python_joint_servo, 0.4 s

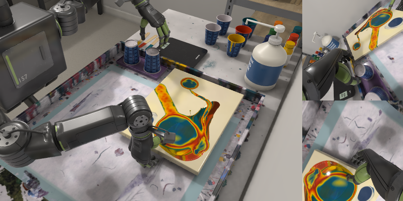R joints 85 9 -77 63 -100 89 -30, 588 28 35, 15 69 -70, -5 -71 -71, 45, tips 15 17 124, 21 77 125, 4 76 126, -12 78 122, -27 80 109. L joints 84 106 -58 132 91 -75 29, 327 397 154, 1 0 -100, -100 0 -1, 71, tips 15 -4 125, 21 -90 125, 4 -90 125, -12 -90 122, -27 -92 108. Torso joints 277. Base. Camera 825 -416 738, -38 62 -69, 84 54 2
right.servo_j([1.475, 0.162, -1.351, 1.095, -1.738, 1.548, -0.523])
right.gripper.move(0.045)
right.move_thumb(0.015, 0.017, 0.124)
right.move_index(0.021, 0.077, 0.125)
right.move_middle(0.004, 0.076, 0.126)
right.move_ring(-0.012, 0.078, 0.122)
right.move_little(-0.027, 0.080, 0.109)
left.servo_j([1.461, 1.851, -1.012, 2.302, 1.592, -1.308, 0.504])
left.gripper.move(0.071)
left.move_thumb(0.015, -0.004, 0.125)
left.move_index(0.021, -0.090, 0.125)
left.move_middle(0.004, -0.090, 0.125)
left.move_ring(-0.012, -0.090, 0.122)
left.move_little(-0.027, -0.092, 0.108)
torso.move(0.277)
base.move(0.000, 0.000, 0.000)

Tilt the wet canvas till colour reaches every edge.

right.servo_j([1.483, 0.125, -1.351, 1.065, -1.736, 1.547, -0.514])
right.gripper.move(0.047)
right.move_thumb(0.015, 0.018, 0.124)
right.move_index(0.021, 0.075, 0.126)
right.move_middle(0.004, 0.078, 0.126)
right.move_ring(-0.012, 0.075, 0.122)
right.move_little(-0.027, 0.078, 0.109)
left.servo_j([1.426, 1.741, -0.980, 2.243, 1.540, -1.395, 0.684])
left.gripper.move(0.046)
left.move_thumb(0.015, -0.015, 0.124)
left.move_index(0.021, -0.077, 0.125)
left.move_middle(0.004, -0.077, 0.125)
left.move_ring(-0.013, -0.078, 0.122)
left.move_little(-0.027, -0.081, 0.109)
